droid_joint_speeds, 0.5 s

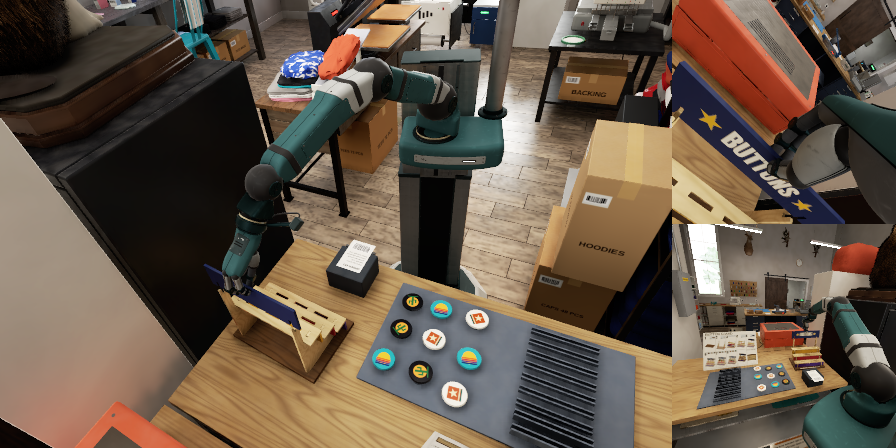R joints 29 52 56 32 -12, 730 -362 1173, 0 -14 -99, 94 -33 4, 1, tips 15 39 124, 23 56 125, 6 56 125. Torso joints 782. Base. Camera 1194 41 1845, -69 -26 -68, -23 96 -13

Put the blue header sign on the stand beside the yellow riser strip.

[0.00, 0.01, 0.05, -0.07, 0.00, 1.00, 0.000, -0.008, 0.002, 0.000, 0.004, 0.001, 0.000, 0.004, 0.002, 0.000, 0.000, 0.000, 0.000]
